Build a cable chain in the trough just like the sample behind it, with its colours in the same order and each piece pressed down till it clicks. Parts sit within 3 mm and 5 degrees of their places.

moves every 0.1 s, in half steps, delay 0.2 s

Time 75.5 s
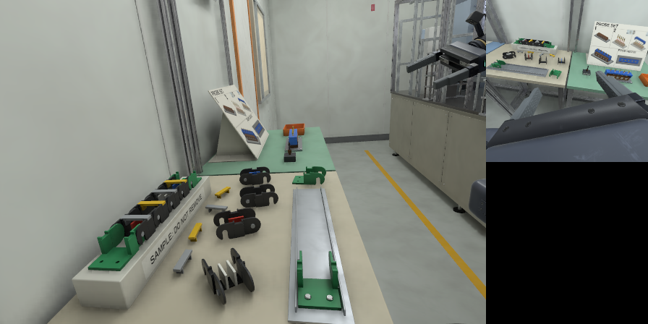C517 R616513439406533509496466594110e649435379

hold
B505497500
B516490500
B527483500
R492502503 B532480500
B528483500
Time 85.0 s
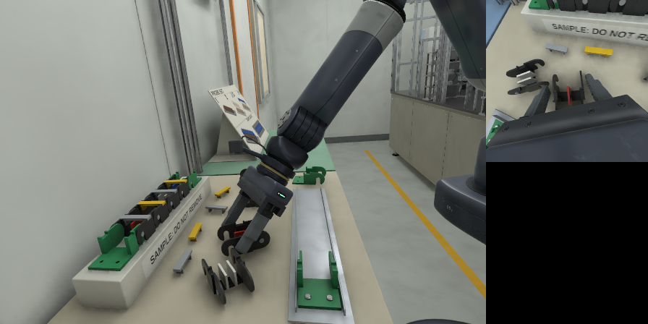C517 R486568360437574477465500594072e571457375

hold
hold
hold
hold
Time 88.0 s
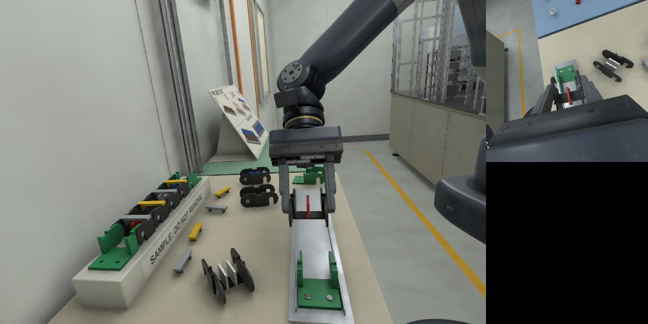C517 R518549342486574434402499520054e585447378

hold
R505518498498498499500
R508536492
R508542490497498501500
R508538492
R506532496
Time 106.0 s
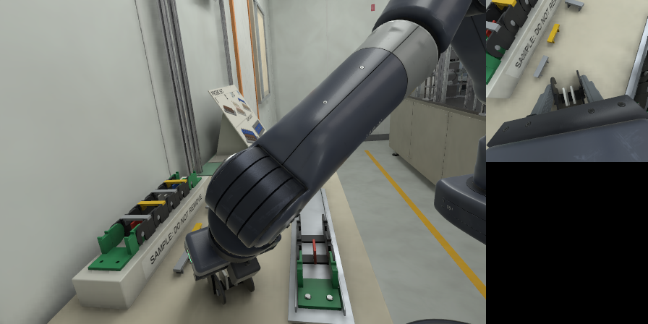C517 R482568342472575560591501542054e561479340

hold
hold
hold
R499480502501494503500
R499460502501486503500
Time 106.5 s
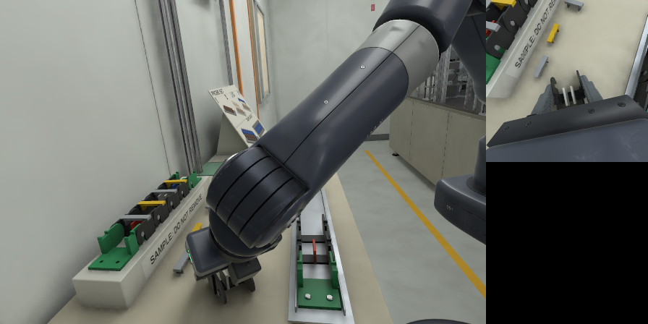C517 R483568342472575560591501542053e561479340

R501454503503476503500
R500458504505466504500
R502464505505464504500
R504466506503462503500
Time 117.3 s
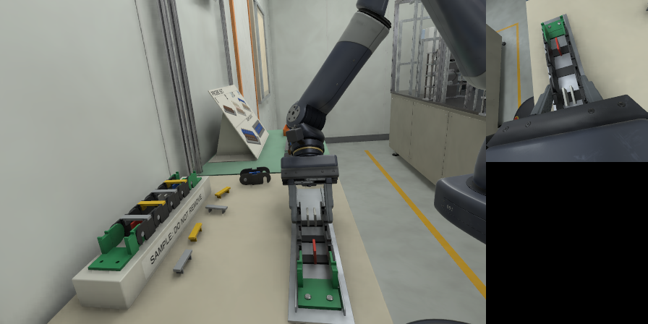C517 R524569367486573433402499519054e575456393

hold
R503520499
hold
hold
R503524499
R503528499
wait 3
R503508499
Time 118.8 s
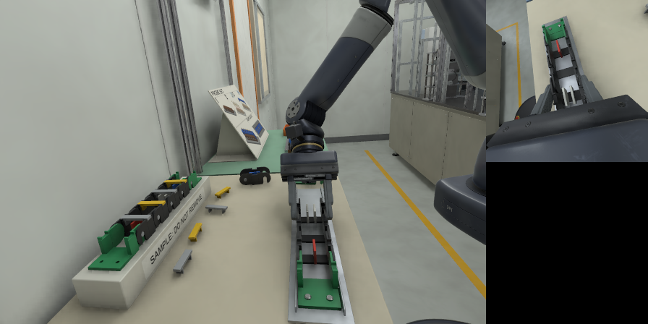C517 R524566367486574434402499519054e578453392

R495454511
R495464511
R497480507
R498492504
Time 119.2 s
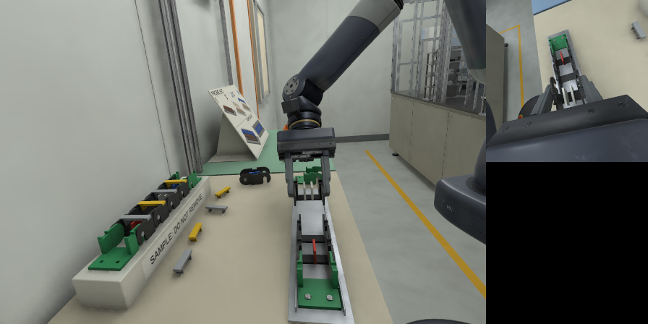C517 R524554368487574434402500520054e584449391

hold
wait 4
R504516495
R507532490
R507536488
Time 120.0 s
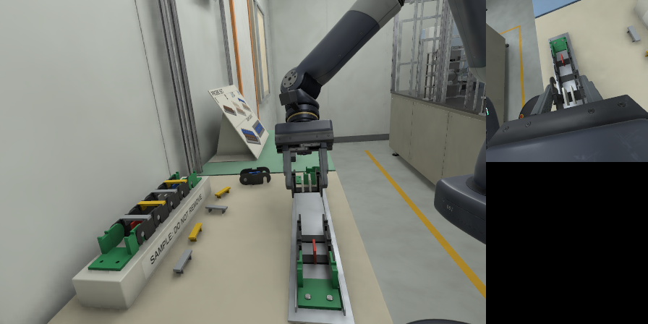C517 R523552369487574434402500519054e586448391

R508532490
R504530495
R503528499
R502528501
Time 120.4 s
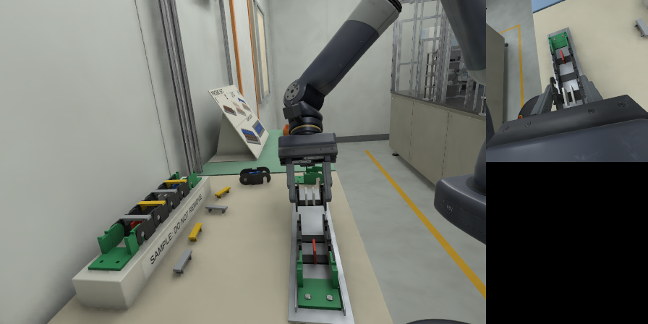C517 R524559367487574434402500519054e582450391

R502530501
R502530501
R502528501
R502524501
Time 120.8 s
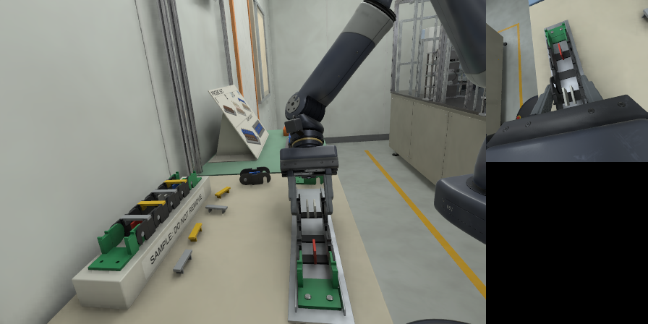C517 R524565367487574434402500519054e577453392

R502518501
R503516499
R503518499
R503520499
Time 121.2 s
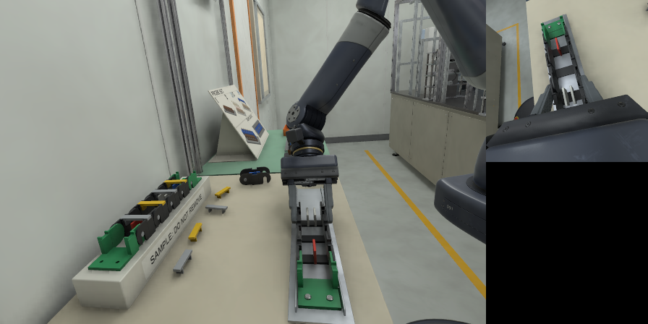C517 R524569367486573433402499519054e575456393

hold
hold
R503524499
R503526499
R503528499
R503528499503500499500
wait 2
R503506499
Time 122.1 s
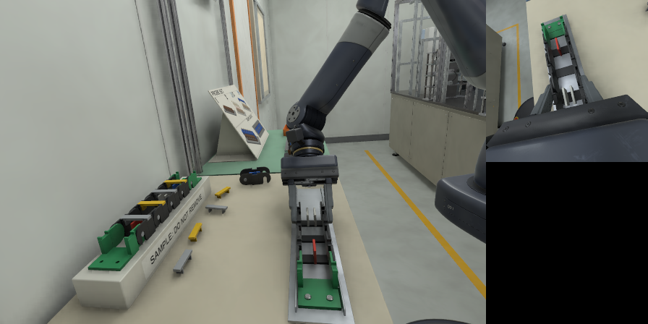C517 R524569367486573433402499519054e574456393

R503484499
R501460498
R500446500500500500500
R498444504
R497446507498500499500
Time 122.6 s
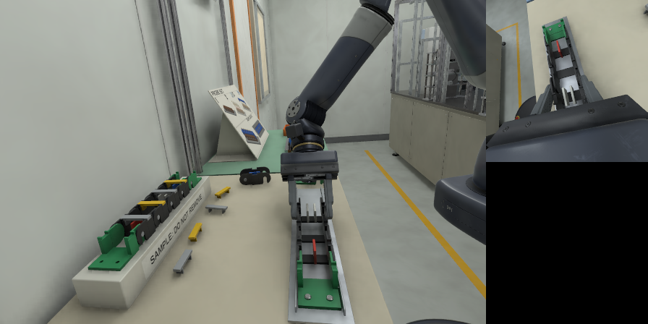C517 R524565367486574434402499520054e578453392

R495452511
R495464511
R499480508
hold
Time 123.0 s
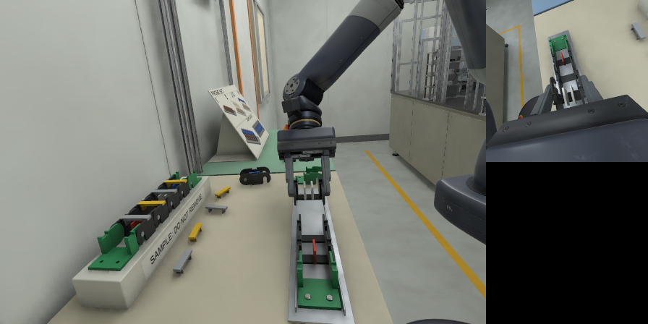C517 R524554368486574434402500520054e585448391

hold
hold
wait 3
R473488508
R444482520
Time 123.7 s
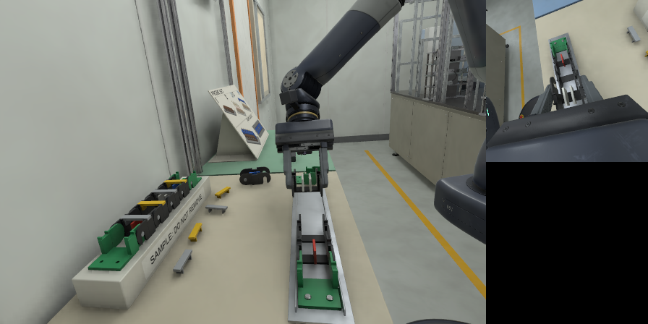C517 R523551369487574434402500520054e586448391

R424502526
R421532528499500502500
R442560519
R469574511
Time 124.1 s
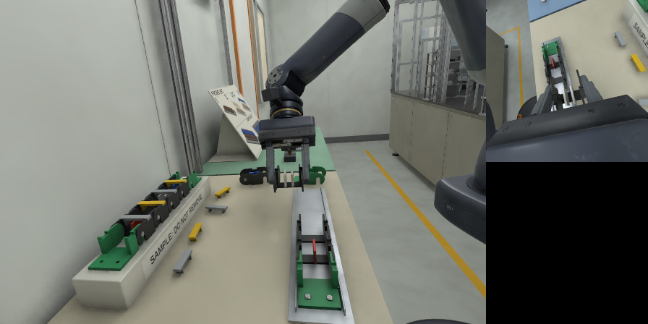C517 R513550373487574434402500519054e580452393

R490568504
R499550502
R502536501
R502524501500500500508
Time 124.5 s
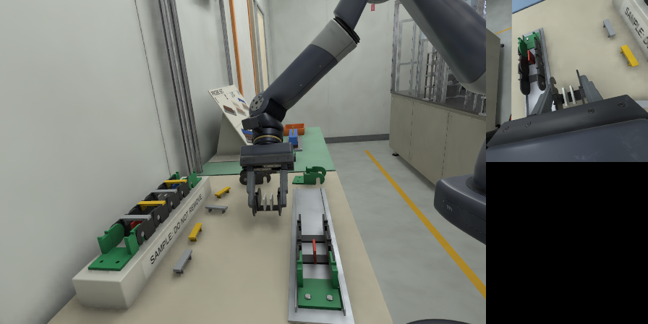C517 R504564376486573433402500519054e569462397

R502512501
hold
R502502501
R503504499
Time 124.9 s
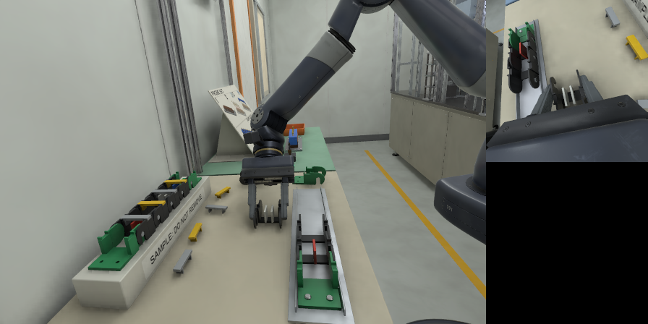C517 R504569376486573433402499519054e566465398

hold
hold
R502502501
R502502501500500500518
hold
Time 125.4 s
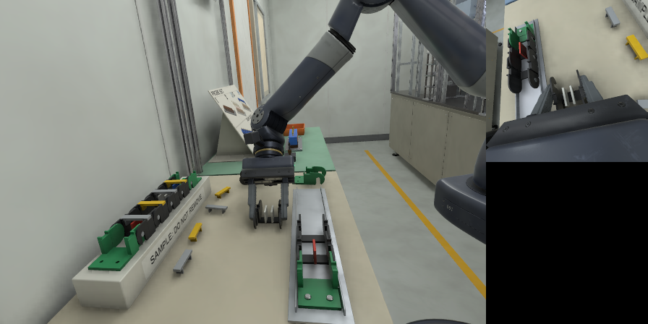C517 R504569376486573433402499519054e566465398

R503500499
hold
hold
hold
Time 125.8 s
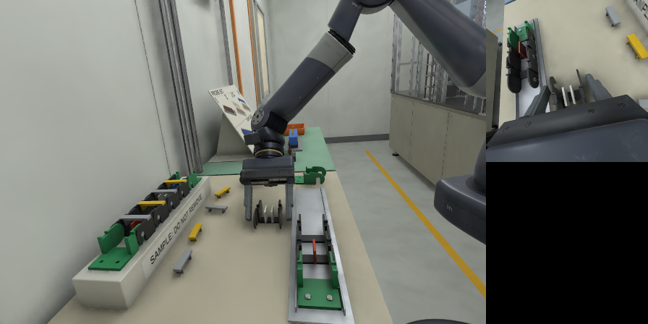C517 R504570376486573433402499519072e566465398

R500468500
R503440499
R512432488
R522444473
R536466456501500498500
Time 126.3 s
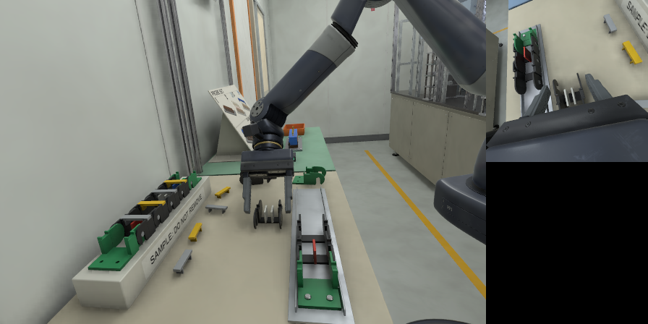C517 R504564376486573433402499519072e569462397

R547488444
R552498439
R552500439
R547510444
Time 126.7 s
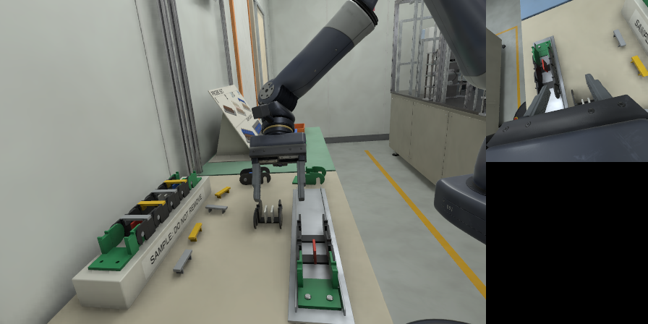C517 R511556367486574434402500520072e576454391

R540524452503500499500
R524538473
R510546491
R502540501
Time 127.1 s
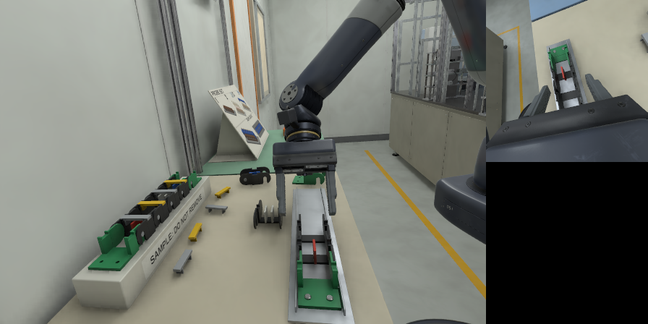C517 R521559354486574434402500520072e580450385

R502526501
R502512501
R502504501
hold
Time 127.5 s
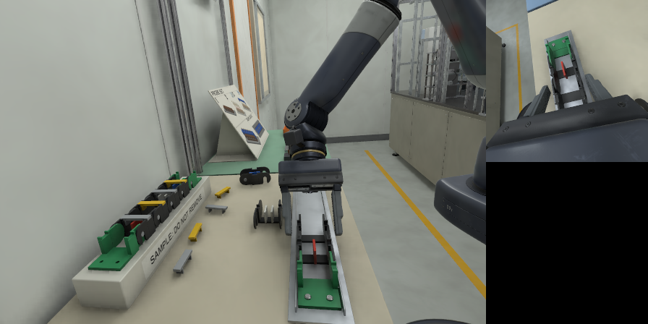C517 R522567353487574434402500520072e575454385

hold
R499498502
R499498502500500500472
hold
hold
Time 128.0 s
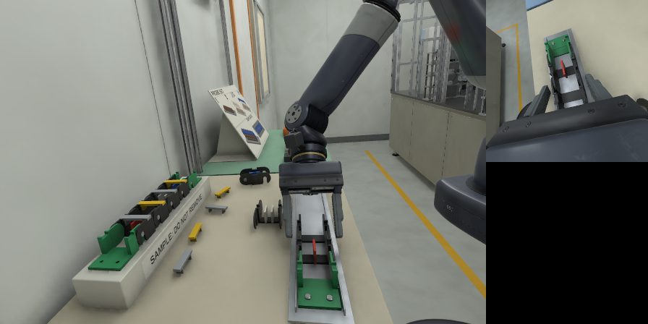C517 R522568353487574434402500520072e574454385

hold
hold
hold
hold
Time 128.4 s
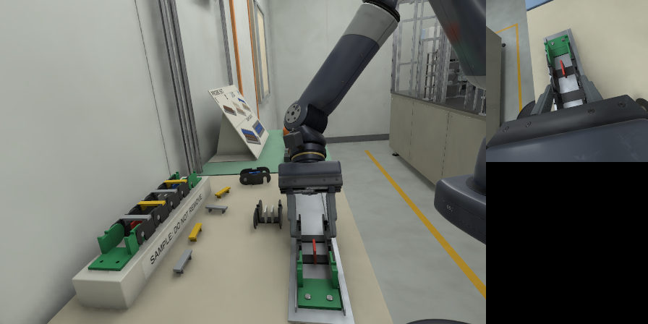C517 R522568353487574434402500520054e574454385

R502496501
R502494501
hold
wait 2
R500484500
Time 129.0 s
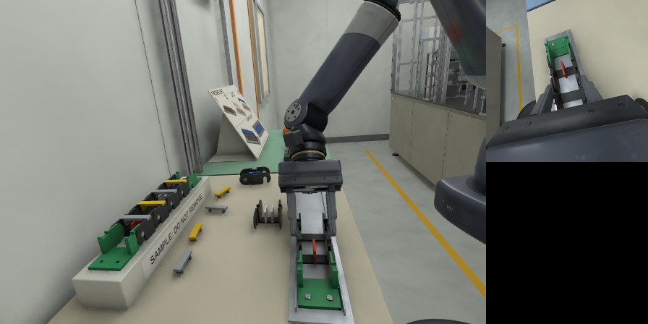C517 R522567353487574434402500520053e575454385

R500470500
R502468501
R502474501
R502486501
hold
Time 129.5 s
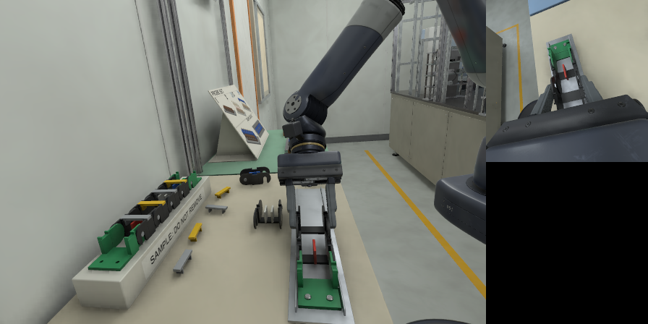C517 R522562353487574434402500519053e578452384

R500512500
R500524500
R502530501
R502528501
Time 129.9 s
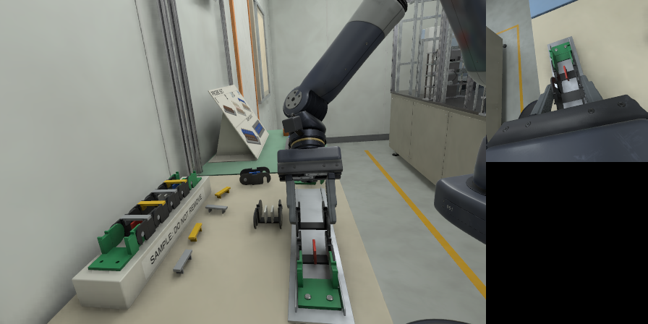C517 R522562353487574434402500520053e578451384

R502522501
R502518501
R502514501
R502516501
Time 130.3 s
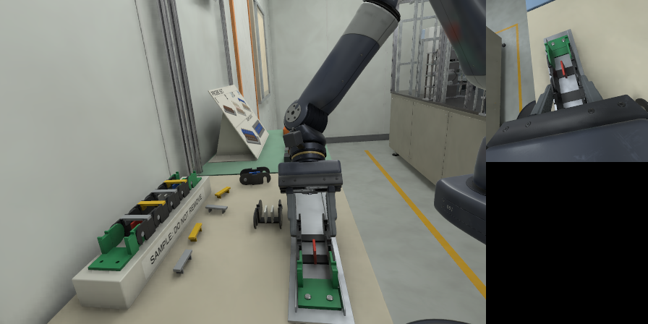C517 R522568353487574434402500520053e574455385

R502518501
hold
hold
R502508501
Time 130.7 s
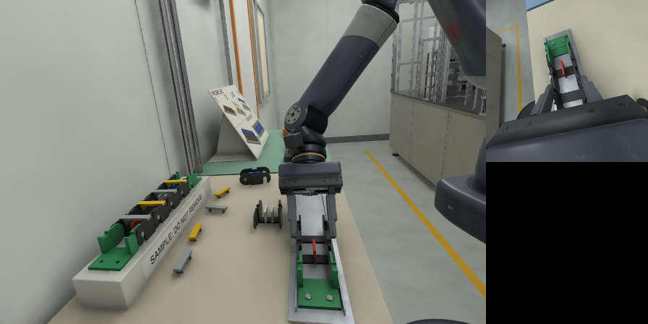C517 R522568353487574434402500520054e574455385

R502500501502500501513
hold
hold
hold
hold
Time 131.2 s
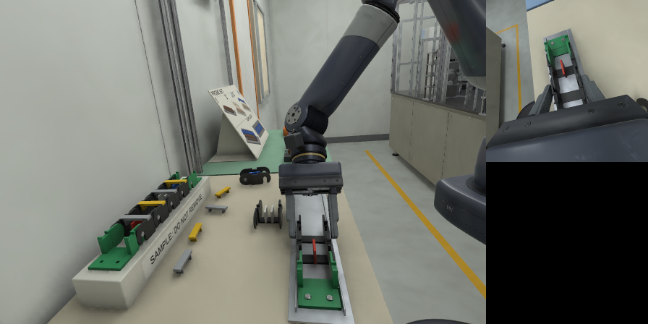C517 R522568353486574434402499520063e574455385

hold
R500468500
R498440506
R485440531
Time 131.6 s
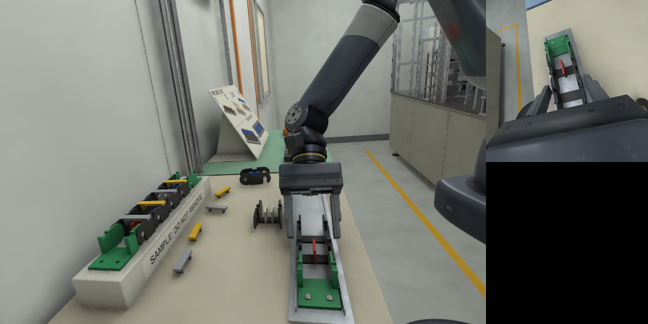C517 R522568353487574434402500520066e574455385

R468458556501500498500
R453478576503500499500
R449494585503500499506
R453502580503500499500
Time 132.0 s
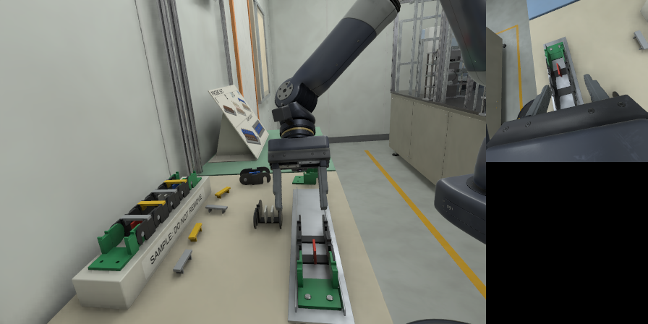C517 R517556362487575435402500520066e580451387

R460504570
R469502552502500501500
R481502535
R491500516
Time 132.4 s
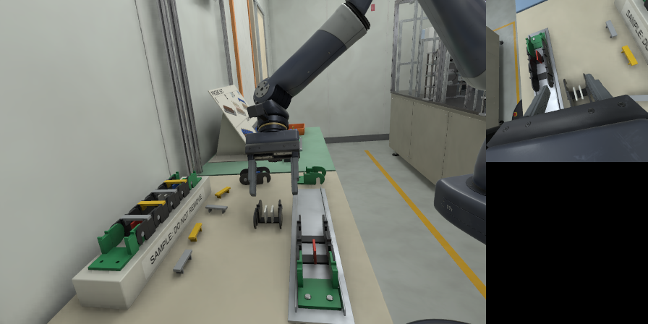C517 R508557378487576436402500520072e574456395

R498500506
hold
hold
hold
hold
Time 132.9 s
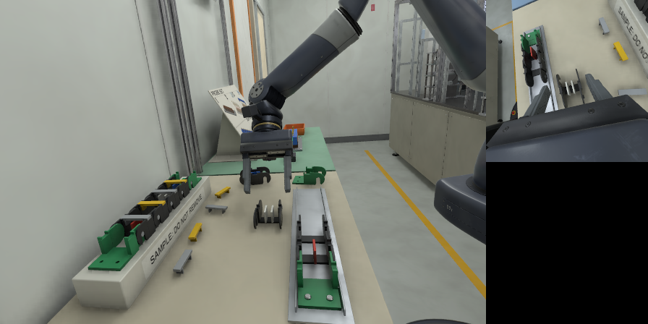C517 R505557382487576437402500520072e573458397

hold
R501516487
R499534476502498501500
R497544475
R497542481
R500534489
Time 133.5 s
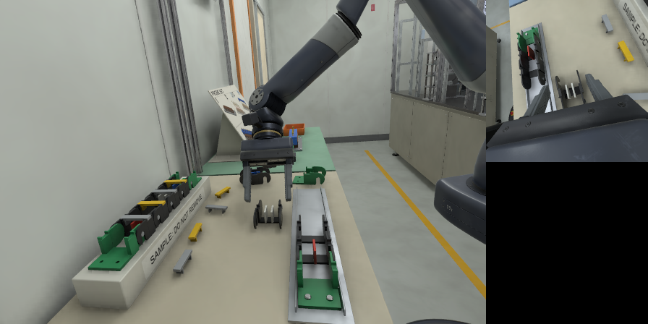C517 R505562378488577437402499519072e571460396

R502524494
hold
hold
hold
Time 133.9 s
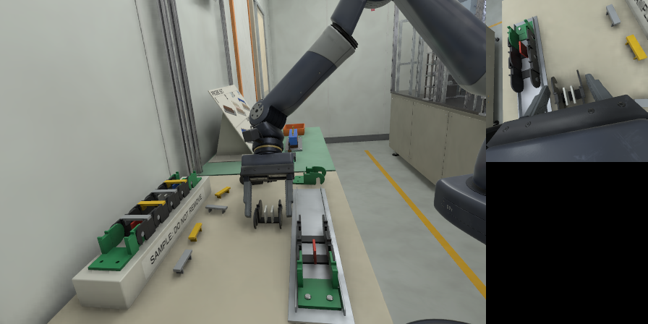C517 R505569376487577437402499519072e567463396

hold
R500500500500500500472
hold
hold
hold
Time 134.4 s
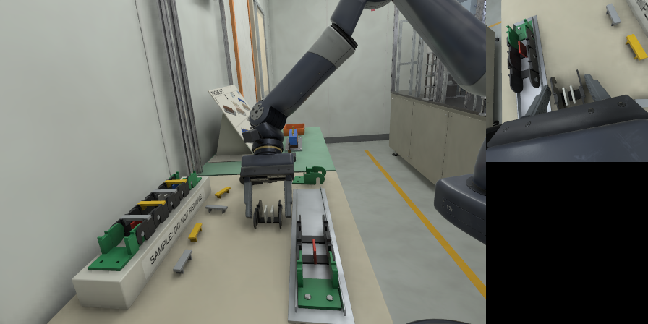C517 R504569376487577437402499519065e567464396

hold
hold
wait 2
R504468500
R510438498
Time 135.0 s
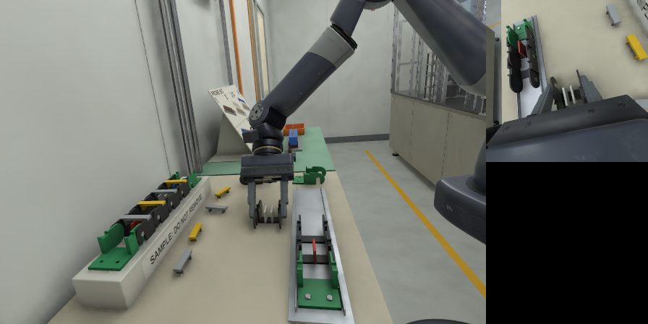C517 R504569376487577437402499519054e567464396

R530420491
R551420482
R566442478
R571470476
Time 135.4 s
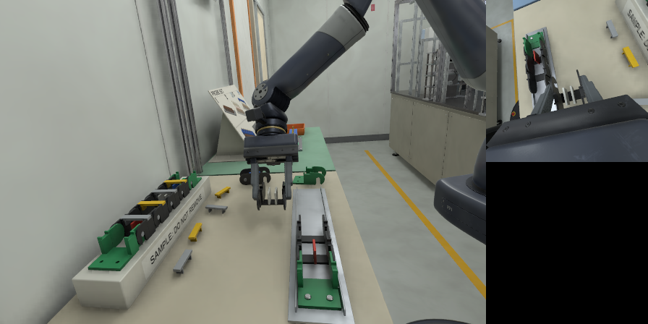C517 R509556375487577437402499519053e573457394

R561488480
R543496486
R522500494
R507500499
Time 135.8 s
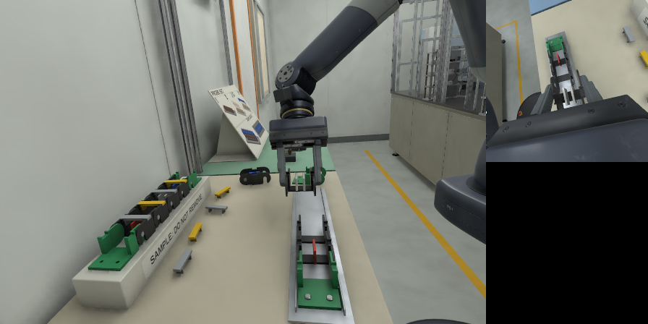C517 R522550370487577437402499519053e586448390

hold
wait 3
R502500501500502500500
hold
hold
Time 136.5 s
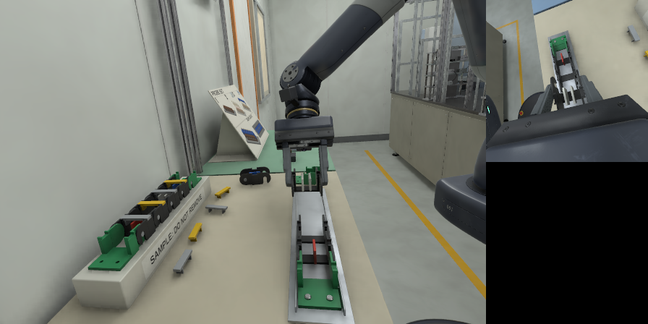C517 R523550369487577437402499519053e587447389

hold
R503516497
R508534492498500499500
R508540490
R508536492
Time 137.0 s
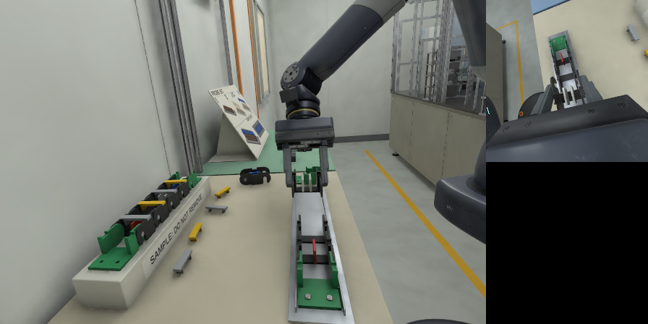C517 R524552369487577437402499520053e587447389

R506530496
R503526499
R502528501
R502532501
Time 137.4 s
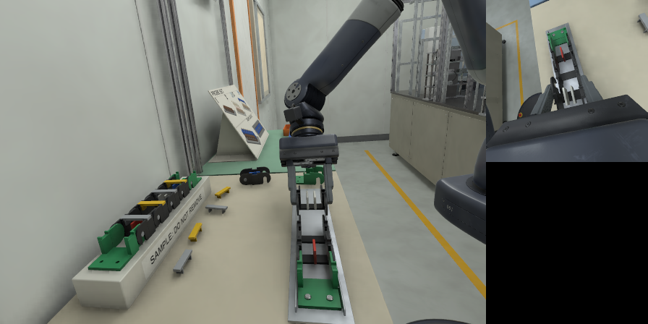C517 R525560367487576436402500520053e582450390

R503532499
R503528499
R504522502
R504518502
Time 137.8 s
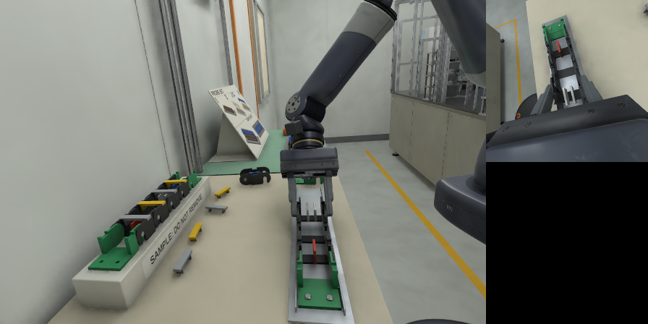C517 R525566367487576436402500520053e578453392

R504520502
R504522502
hold
hold
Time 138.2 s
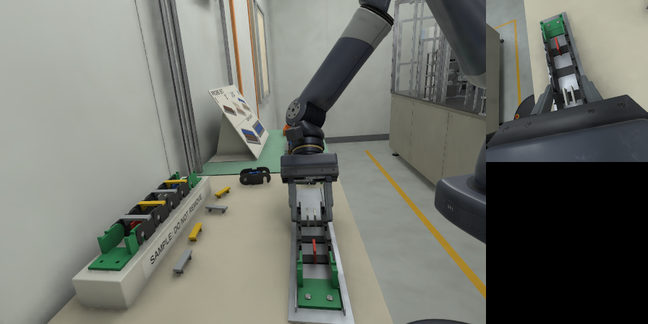C517 R524568367487575436402499520054e576455392

hold
R504510502
R504502502503500497512
R504500502
hold
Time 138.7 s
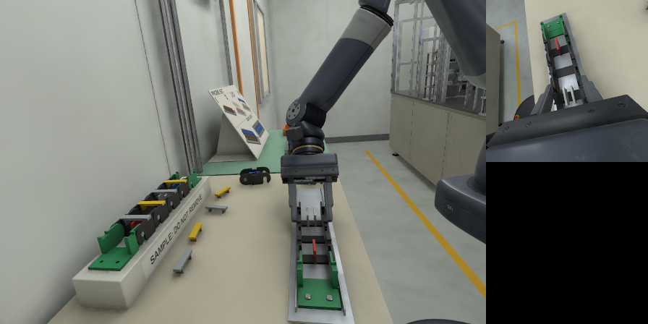C517 R524568367486575435402499520054e576455392

hold
hold
hold
R502468501
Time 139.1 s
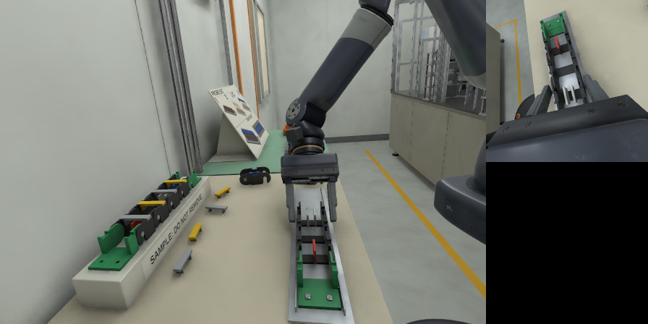C517 R525569367487576436402500520066e576454392

R500440504500502500500
R494440526500512500500
R485456550500524500500
R481474566500534500500
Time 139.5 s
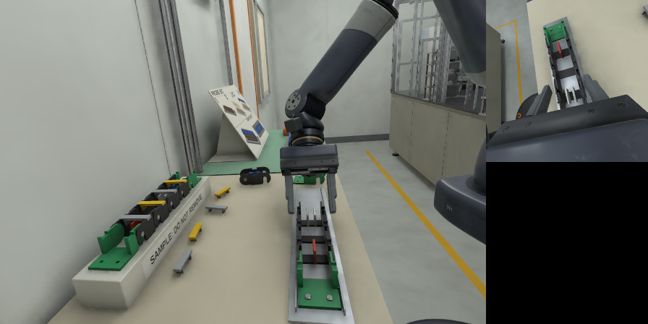C517 R525562368487576436402500520066e580451391

R481488570500538500507
R482498568500538500500
R482500564500536500500
R483500562500538500500
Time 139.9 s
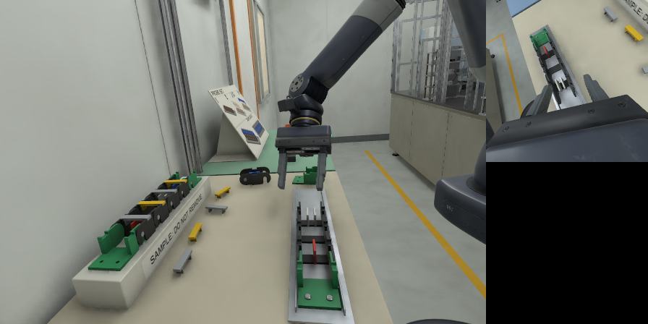C517 R521556380473576441409500542067e587448394

R483500560503538499500
R484500558503538499500
R485502557502538501500
R487502557500538500500
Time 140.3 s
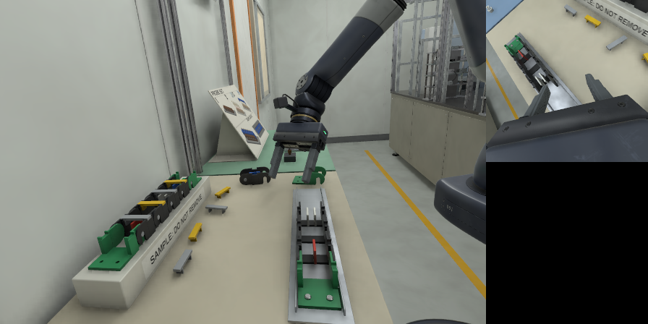C517 R518556394458576451424501565073e589447398

R486502559500538500500
R486500559503538499500
R488502560503538499500
R487500562500538500500
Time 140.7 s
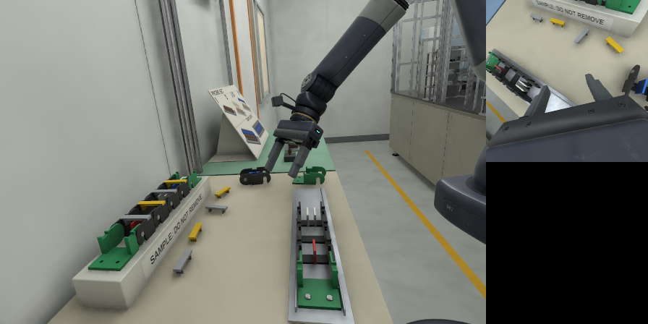C517 R514556407446576464446501584073e591447400

R486502564500538500500
R485502565503538499500
R487502568503536499500
R487500568500534500500
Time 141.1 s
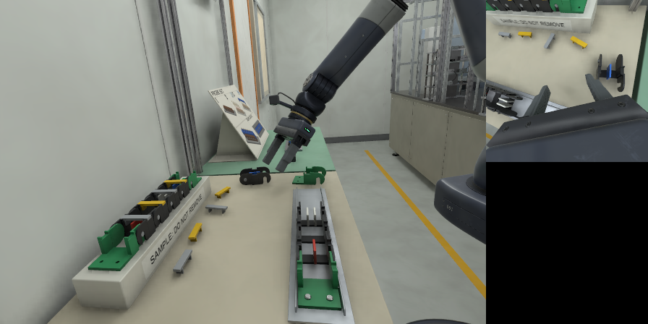C517 R511556420438576481472501596073e592447402

R488500564500530500500
R491500553502522501500
R493500538502516501500
R497498523
